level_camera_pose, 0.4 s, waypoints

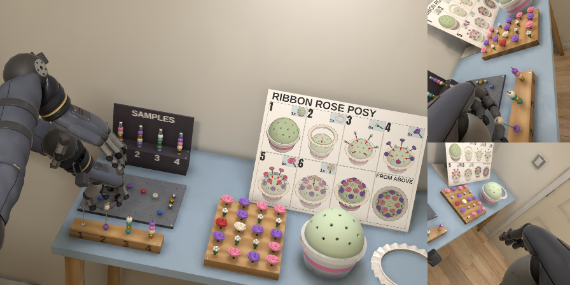R -150 800 1088, 0 100 0, 98 0 17, 96, tips 15 -12 123, 21 106 124, 4 106 125, -13 107 122, -28 104 102. L -132 1078 1290, 0 100 0, -90 0 -43, 2, tips 18 -34 106, 19 -58 107, 6 -44 68, -9 -41 61, -21 -40 55. Camera 1162, 6 56 83, 99 -11 0
R463700522500600500598500517096t500500500i500500500m500500500r500500500l500500500 L467769573500600500410500457002t500500500i500500500m500500500r500500500l500500500

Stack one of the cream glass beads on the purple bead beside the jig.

L467776573500600500410500457000t501498499i500503499m500500501r500500501l501500500
